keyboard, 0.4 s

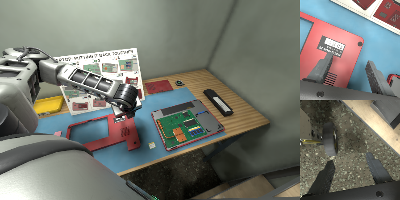R 212 851 -279, 12 99 10, 94 -8 -33, 60. L -109 425 310, -18 92 36, 88 -2 48, 63. Base. Head 28 47. Camera 1349, 0 73 68, 100 0 0

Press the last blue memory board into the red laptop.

L> a94 r1 w13 k1 q3 z6
